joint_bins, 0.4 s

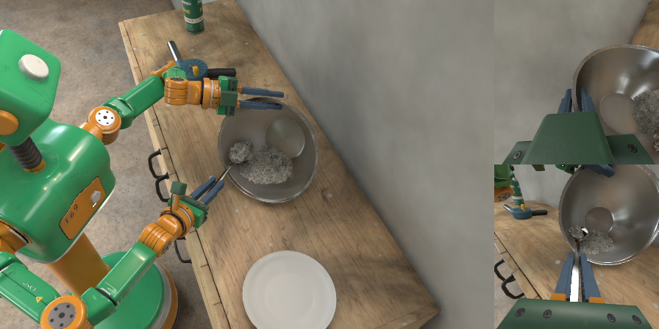R joints 90 15 -93 97 -81 17 -10, 360 194 75, 9 94 -34, 100 -9 0, 12. L joints 65 80 -30 132 35 -89 3, 439 370 223, 87 45 -18, 12 -55 -83, 16. Torso joints 605. Camera 650 -280 878, -24 55 -80, 92 40 0

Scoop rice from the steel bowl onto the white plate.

103 132 149 126 163 138 128 25 128 128 128 128 128 128 128 1 128
